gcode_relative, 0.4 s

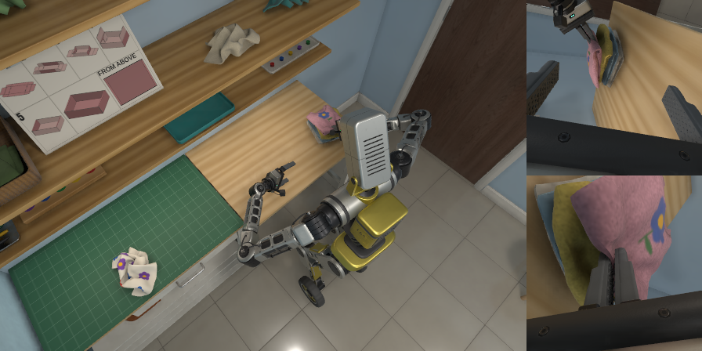R 478 -312 868, 72 -14 -68, 67 -13 73, 4. L 378 80 928, 8 -95 -31, -3 31 -95, 110. Base. Camera -227 630 2303, 42 -28 -86, -59 -81 -3

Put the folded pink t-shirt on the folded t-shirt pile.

T1 G91 G1 X-2.4 Y0.5 Z-5.0 A0.0 B0.0 C0.0 S0.0
